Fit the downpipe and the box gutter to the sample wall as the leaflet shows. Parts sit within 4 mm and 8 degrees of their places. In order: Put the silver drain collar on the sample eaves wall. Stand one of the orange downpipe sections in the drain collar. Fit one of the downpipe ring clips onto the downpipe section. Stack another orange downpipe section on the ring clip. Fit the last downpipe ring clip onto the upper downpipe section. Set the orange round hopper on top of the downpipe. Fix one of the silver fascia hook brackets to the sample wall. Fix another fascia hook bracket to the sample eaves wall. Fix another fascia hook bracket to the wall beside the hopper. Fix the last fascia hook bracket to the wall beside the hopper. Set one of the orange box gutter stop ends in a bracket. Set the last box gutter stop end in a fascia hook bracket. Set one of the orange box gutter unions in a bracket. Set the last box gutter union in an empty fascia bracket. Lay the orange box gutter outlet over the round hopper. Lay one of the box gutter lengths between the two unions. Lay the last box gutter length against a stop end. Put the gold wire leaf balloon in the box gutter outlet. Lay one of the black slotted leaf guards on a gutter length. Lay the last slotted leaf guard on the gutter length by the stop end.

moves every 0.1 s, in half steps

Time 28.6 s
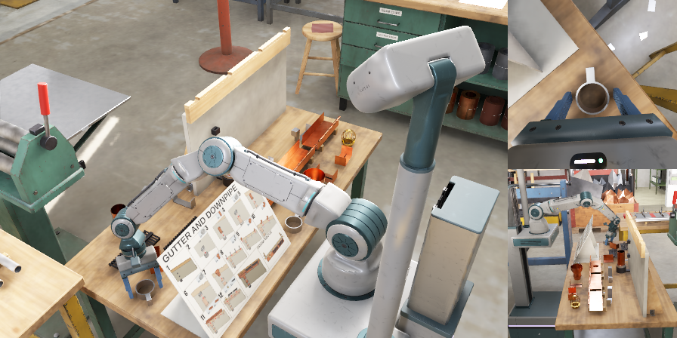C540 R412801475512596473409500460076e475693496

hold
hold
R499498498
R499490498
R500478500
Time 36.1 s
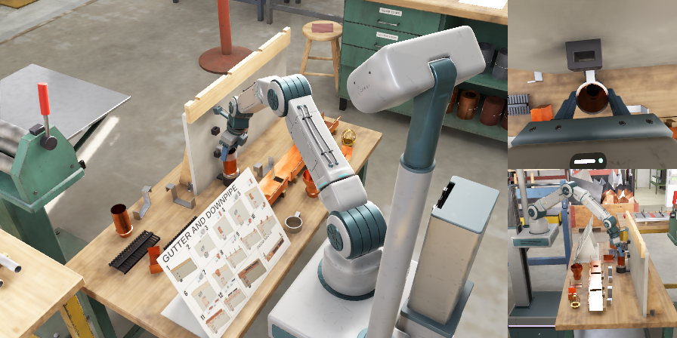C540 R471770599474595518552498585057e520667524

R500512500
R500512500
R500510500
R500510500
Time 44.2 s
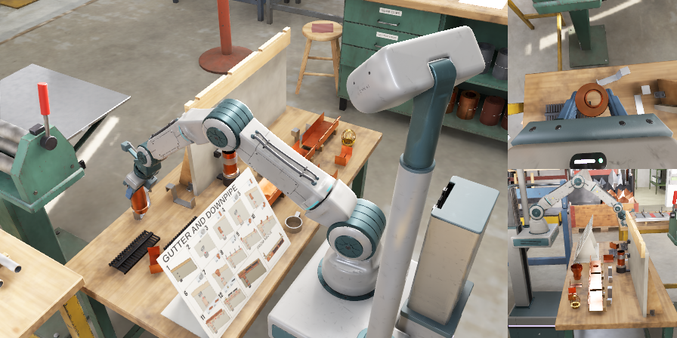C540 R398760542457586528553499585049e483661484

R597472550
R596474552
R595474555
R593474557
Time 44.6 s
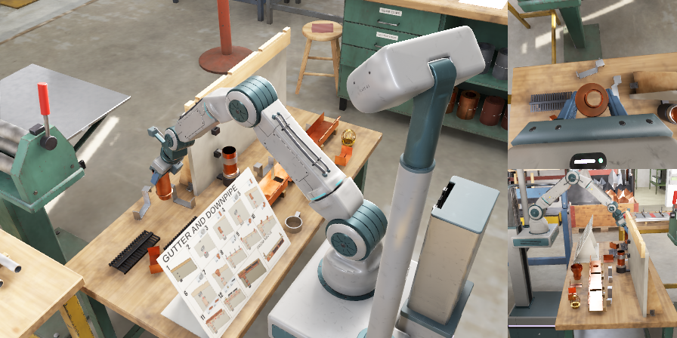C540 R417755553457586528553499585049e497651492

R593472557
R592470558
R590470559500498500500
R590470561
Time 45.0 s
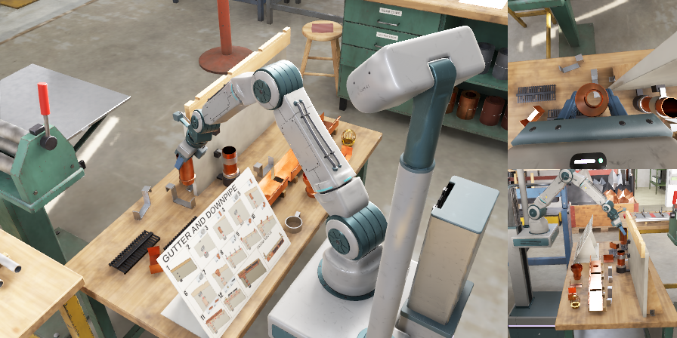C540 R438749566457586527552499585049e511645500

R591470562
R587468564
R585468563
R584466565
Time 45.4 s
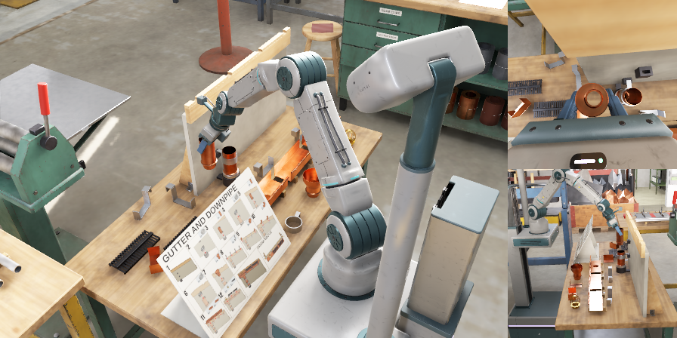C540 R456743578457586527552499585049e525642506

R582464568
R577464572
R566472576
R541496570
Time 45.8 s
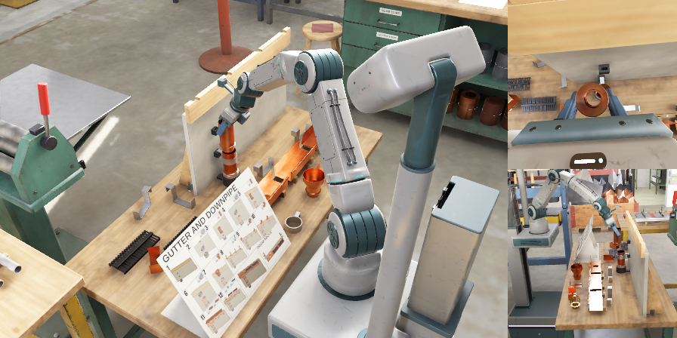C540 R471737592458586527552499585049e536643510

R513520559
R493530539
R489526521
R492514507
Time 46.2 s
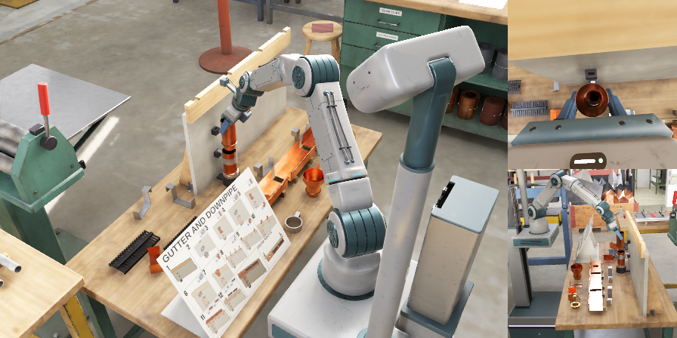C540 R471742600458586527552499585049e535650517

hold
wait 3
R500500500
R498504501
R498508501
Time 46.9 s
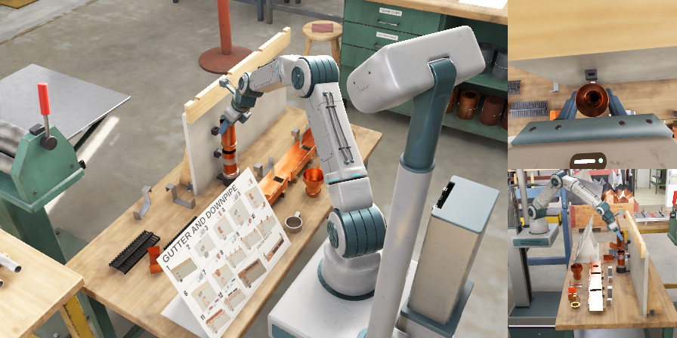C540 R470742600458586527552499585049e535650517

R498510501
R498508501
R498508501
R498508501
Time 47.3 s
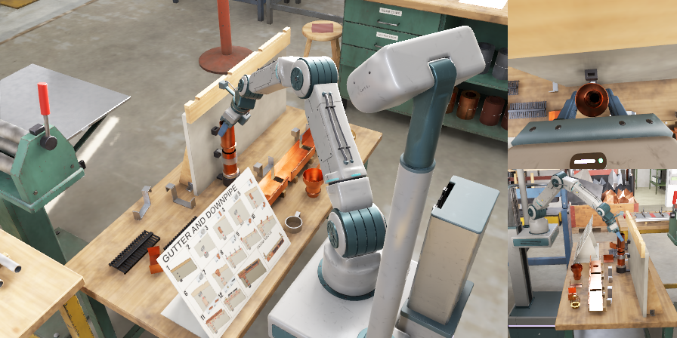C540 R470744600458586527552499585049e534652518

R500510500
R500510500
R500510500
R500510500
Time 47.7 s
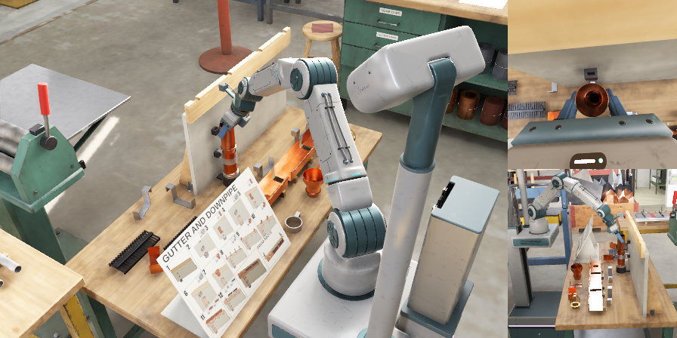C540 R470746600458586527552499585049e534653519

R502510499
R502510499
R500510500
R500510500
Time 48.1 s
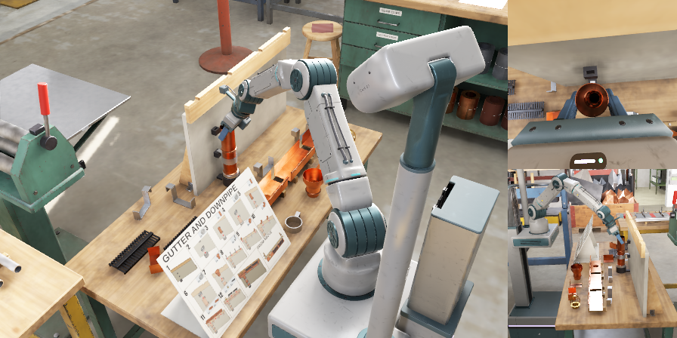C540 R470749600458586527552499585049e534654520

R500510500
R500508500
hold
R500502500
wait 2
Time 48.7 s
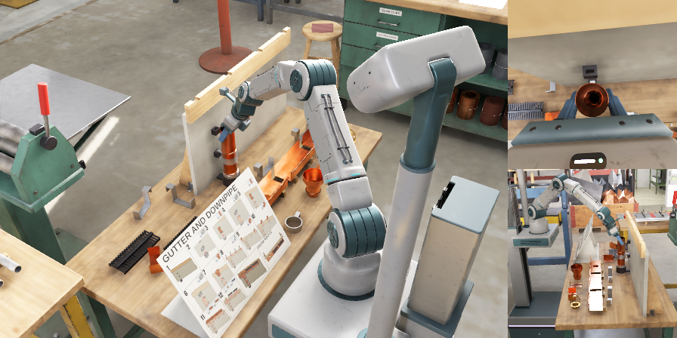C540 R470750600458586527552499585049e534654521

R500502500500500500514
hold
hold
hold
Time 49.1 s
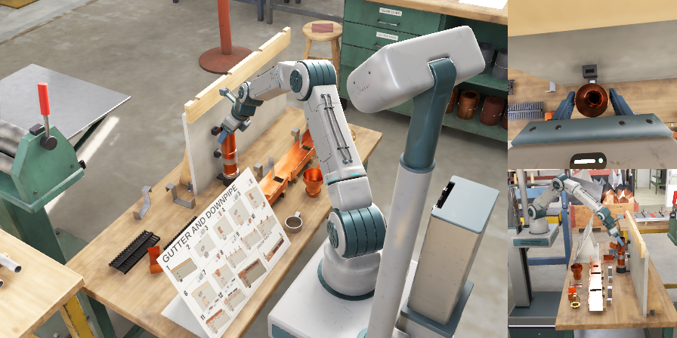C540 R470751600458586527552499585063e534655521

R503490497
R510476492
R519460489
R525452487
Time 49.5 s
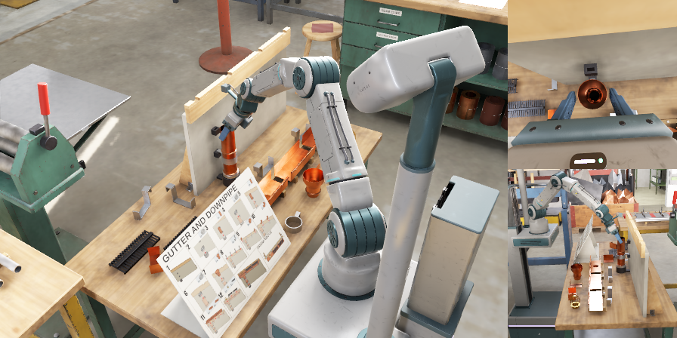C540 R471747599458586527552499585063e536651519

R531450480
R538452469500502500500
R551472454499510496500
R565506438495524493500
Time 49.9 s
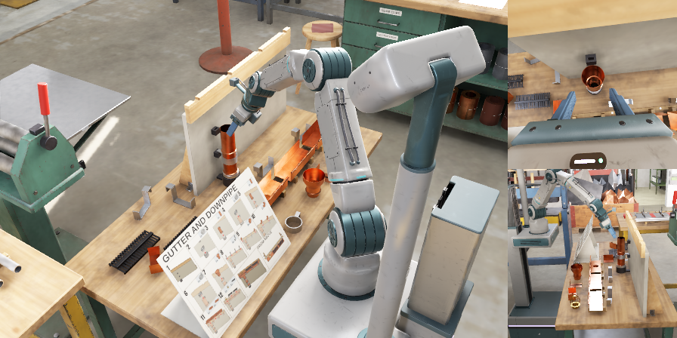C540 R481738591460587529556498583063e541642511

R568534430493536492515
R563544432492544490500
R560546437490548489500
R555548440488550490500
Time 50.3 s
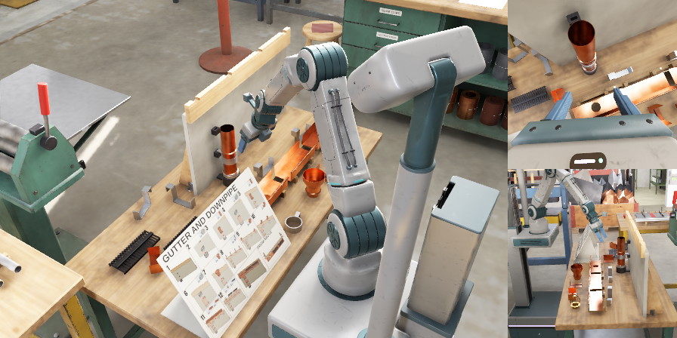C540 R493747578475591534578499562078e537635501

R555550441488552491500
R555550441488552491500
R555554440486552492500
R553556440485550495500
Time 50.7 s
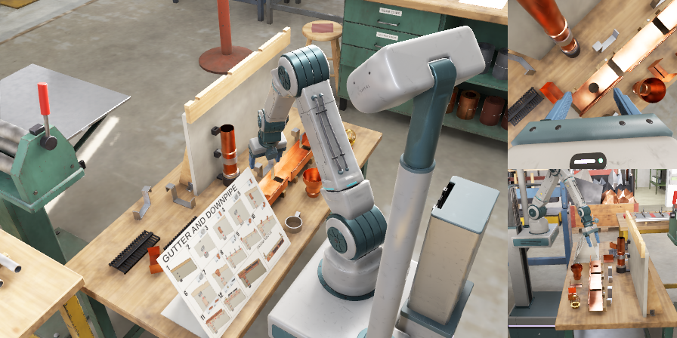C540 R504757566490594532595500530078e526634494

R551556441486550497500
R551556441486550497500
R548558440486550497500
R546560440485550499500
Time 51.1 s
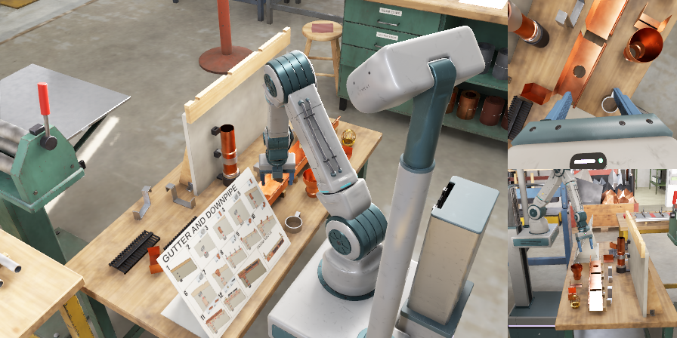C540 R513769554501597524600500496078e518637494

R546562440485550501500
R548566440488548502500
R545568443490538502500
R537566450492524503500
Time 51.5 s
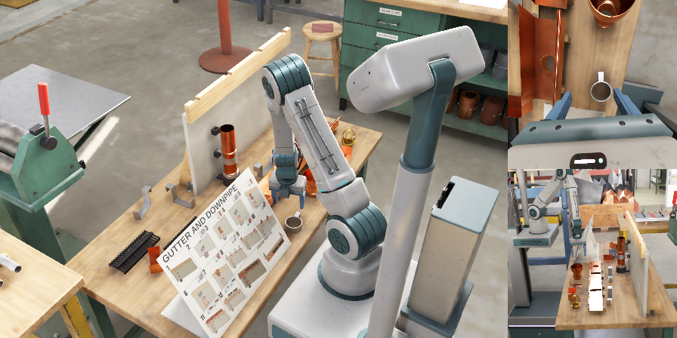C540 R522782543505599515594500467078e517642500

R527556464496512501500
R516542479
R507526489
hold
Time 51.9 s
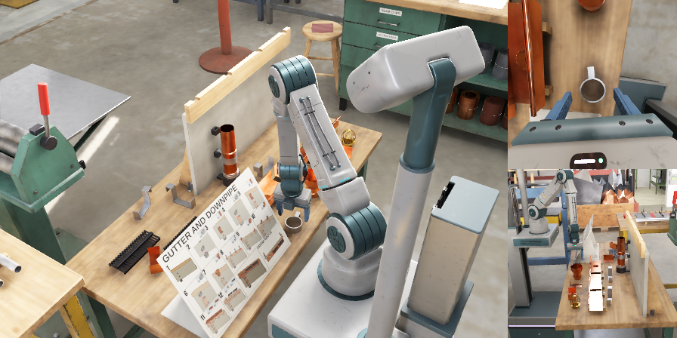C540 R525790539506599514593500463078e521647508

hold
hold
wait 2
R501514502
R501530502
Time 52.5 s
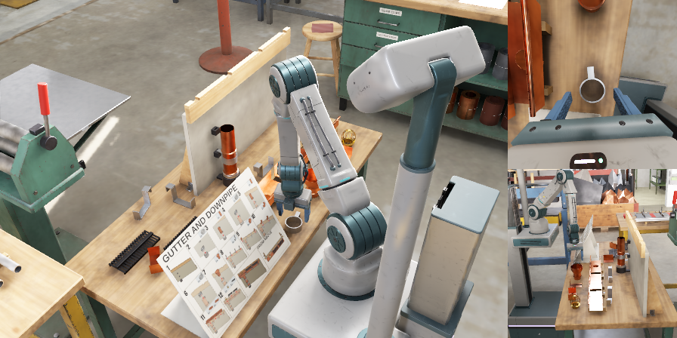C540 R526791539506599514593500464078e521648509

R501544502498500501500
R499546503
R498538501
R500528500
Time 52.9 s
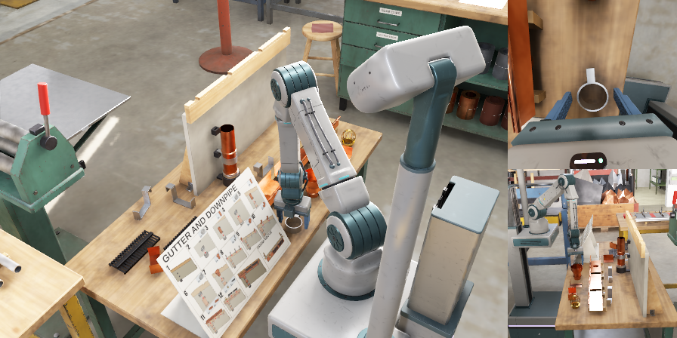C540 R526799539506599514593500464078e522655516

R499514498
hold
R500500500
R500500500500500500468
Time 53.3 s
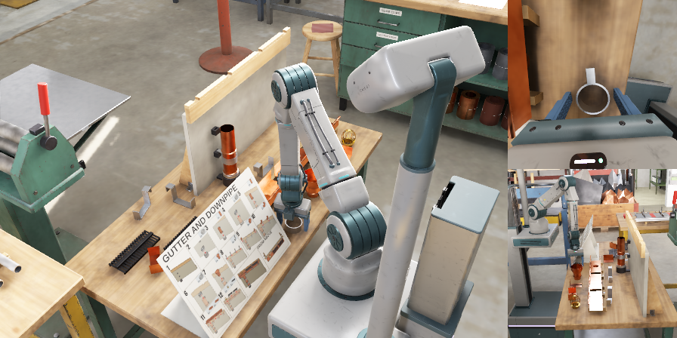C540 R525801539505599514593500464078e522657518

hold
hold
hold
R502498499
R502490499
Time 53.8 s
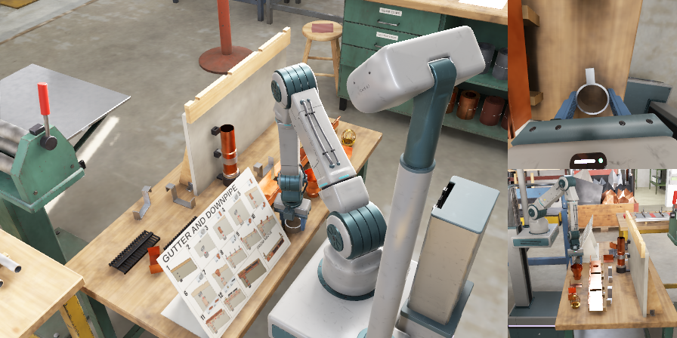C540 R525801539505599514593500464057e522657518

R500478500
R500466500
R500458500
R500462500
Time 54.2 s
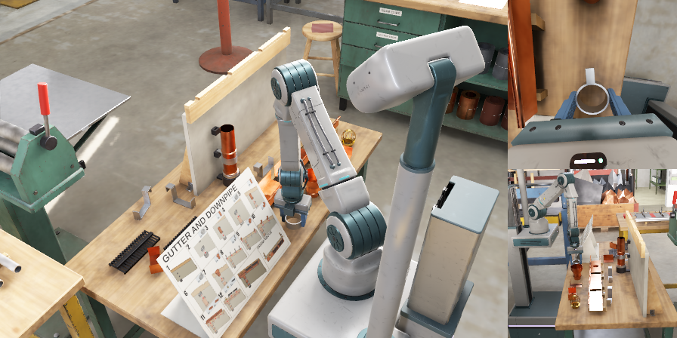C540 R526796539505599514593500464057e522652514

R500472500
R500486500
R500494500
hold
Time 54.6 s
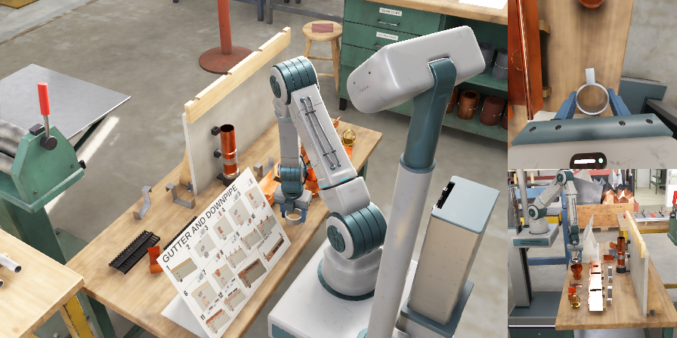C540 R526792539505599514593500464057e522649510

hold
hold
R499480503
R494456507500496500500
R485430516500488500500
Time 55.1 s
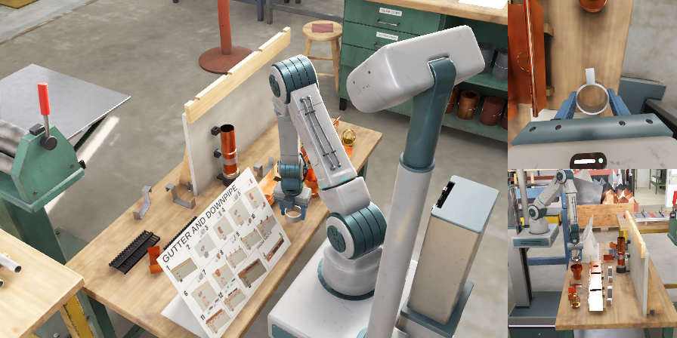C540 R525788540505599514593500464057e521646507

R476418528500478500500
R465414543500464500500
R455414553500454500500
R449420559500448500500e502476465
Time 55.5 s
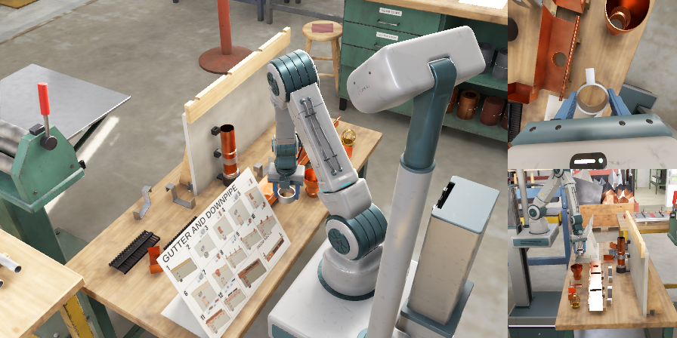C540 R518771547502599514599500486057e520637495

R447426564500446500500e506484481
R444432567500446500500
R443436570502446499500
R441438573503446501500
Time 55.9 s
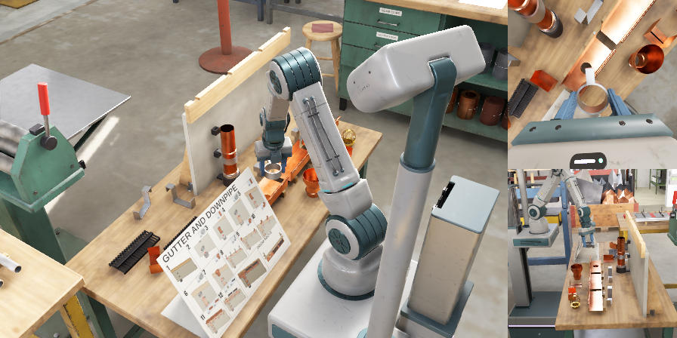C540 R508757560497599514597499523057e521635493

R440442573501446502500
R442442574500448500500
R442444574500448500500
R439442571501446502500
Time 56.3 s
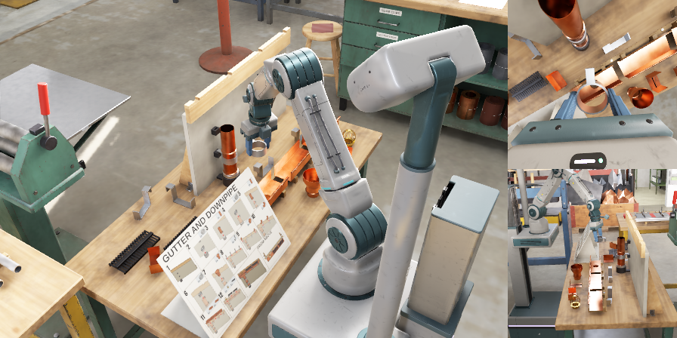C540 R496745575493599512582499557057e523638499

R439444571501446502500
R435448573500452500500
R429456575500460500500
R429476567501472502500
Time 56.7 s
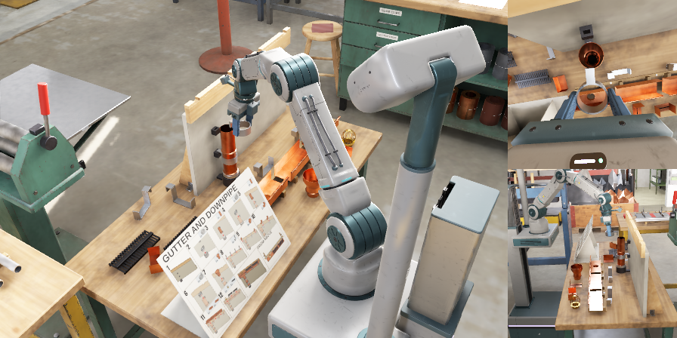C540 R483734589490599508558499581057e521647508

R437494555501484502500
R452508539
R467512525
R483508511503500501500
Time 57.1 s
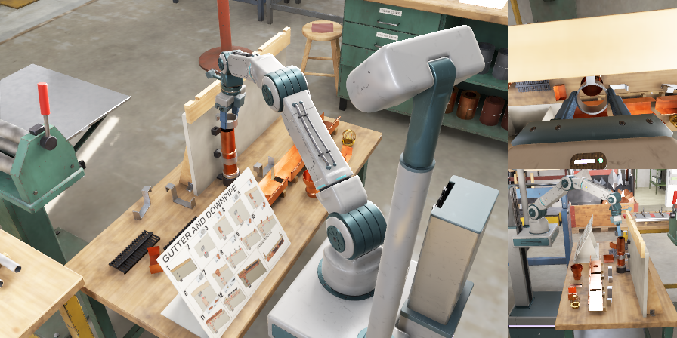C540 R474735597489599507552499585057e516658516

R494502502
hold
hold
hold
R498500501
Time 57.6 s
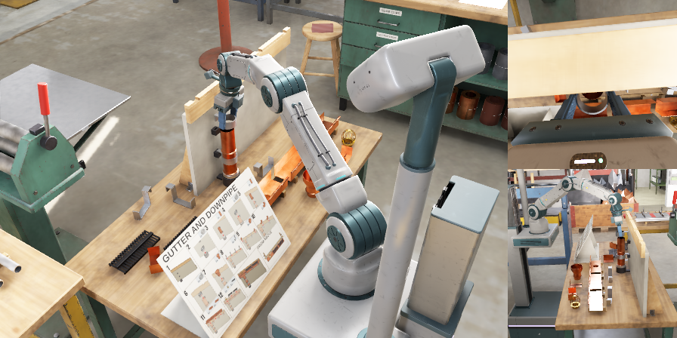C540 R472735598489599508552499585057e516658516

R496504501
R495508504
R493510505
R492510503
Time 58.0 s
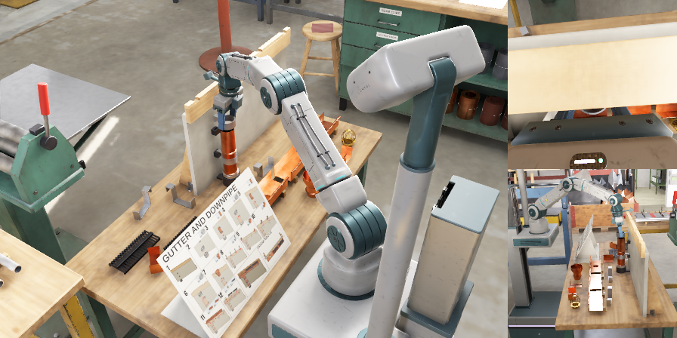C540 R471737599489599508552499585057e515660517

R494508500
R496508501503498501500
R500508500
R500510500500500500500
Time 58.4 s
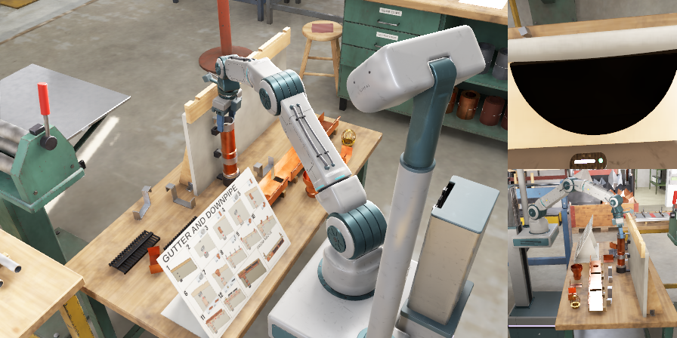C540 R470739599488599509551498586057e515661517

R500510500
R500510500
R502512499
R501512497
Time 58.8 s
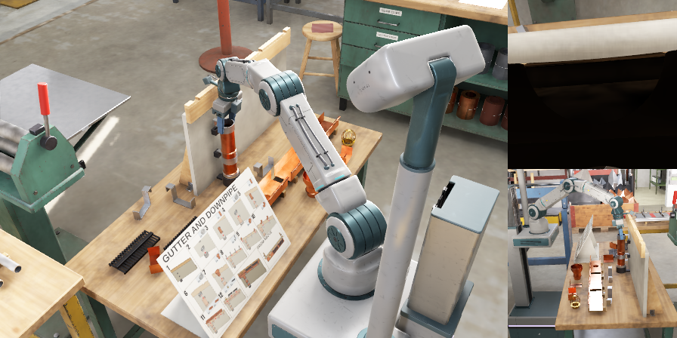C540 R471741599489599509552499586057e515662518

R500512500
R500510500
R500510500
R500510500
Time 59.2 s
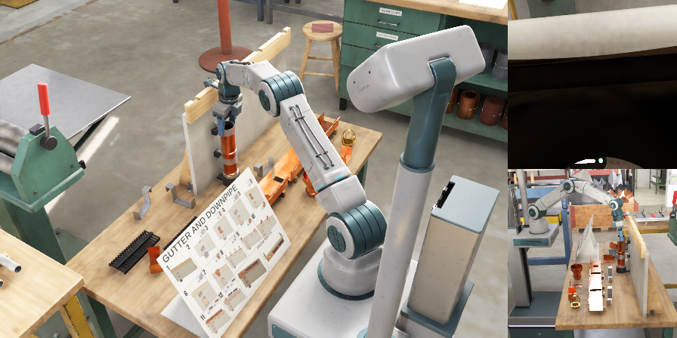C540 R471744599488599509552499586057e515662518

R500510500
R500510500
R499512498
R498514501
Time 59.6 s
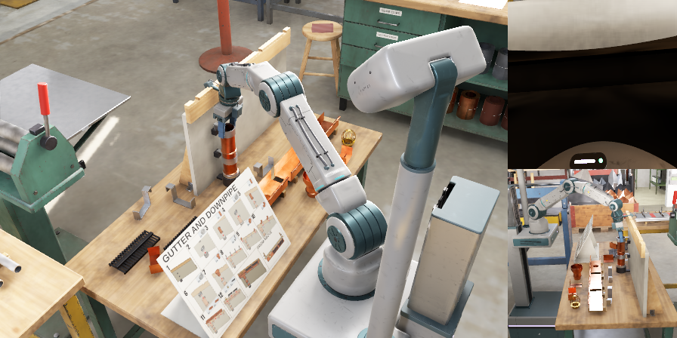C540 R471746599488599509552499586057e514663518

R498512501
R498510501
R498512501
R498512501
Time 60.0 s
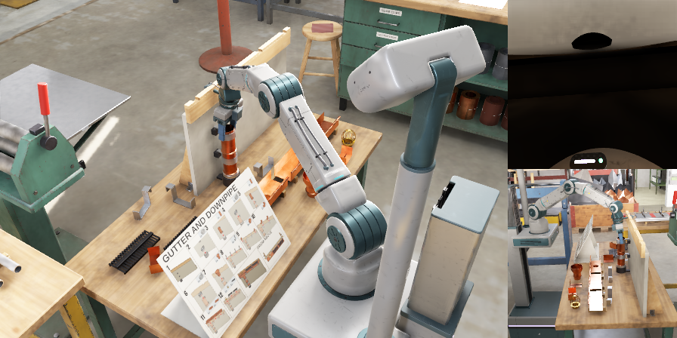C540 R471748599489599509552499586057e514664519

R498510501
R498508501
R498504501
hold
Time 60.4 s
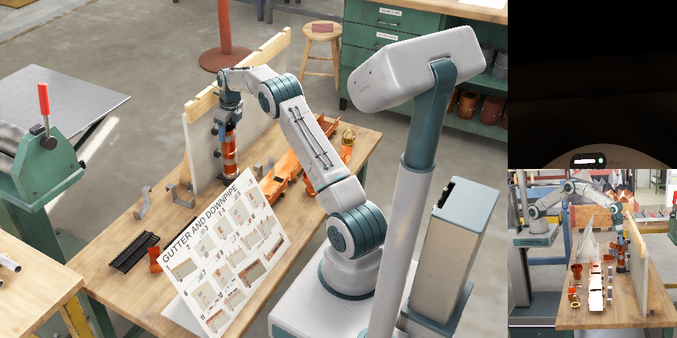C540 R471749599488599509552498586057e514664519

hold
R500500500
hold
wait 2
R498500501500500500514
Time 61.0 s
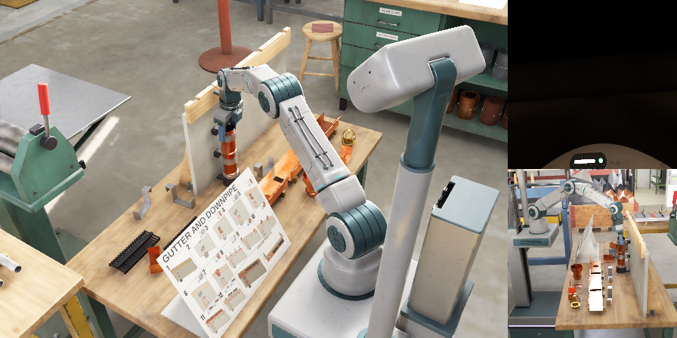C540 R471749599488599509552498586057e514664519

hold
hold
hold
R502494499
R504478499
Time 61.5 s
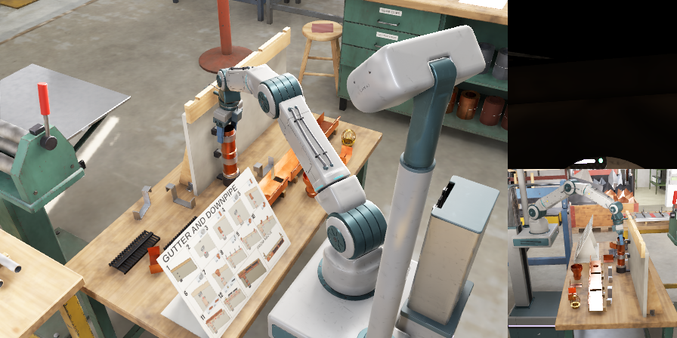C540 R471749599488599509552499586071e514664519

R513460495
R531450491
R554456484501500502500
R579482477501500504500
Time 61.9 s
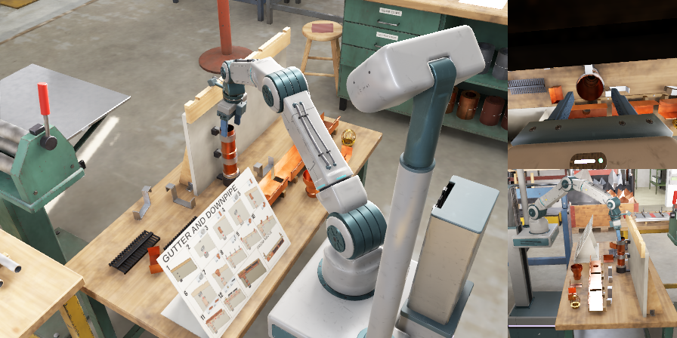C540 R474742598488599509552498586071e518657516

R599506472502500506529
R607526472505500507500
R606532474505500509500
R603536473505500509500
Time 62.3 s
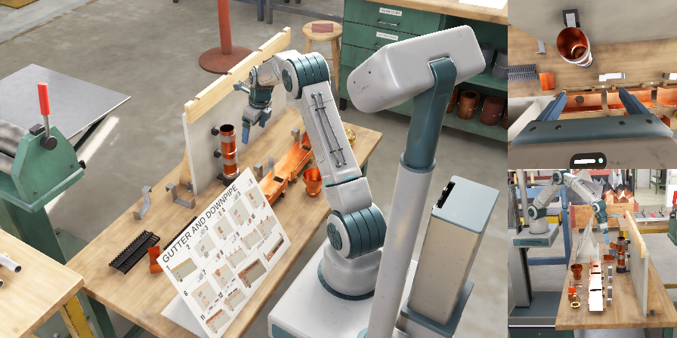C540 R496745592483598512552498586100e531646512

R604538475503500508500
R601542474503502508500
R600546476505502509500
R597548475505500509500
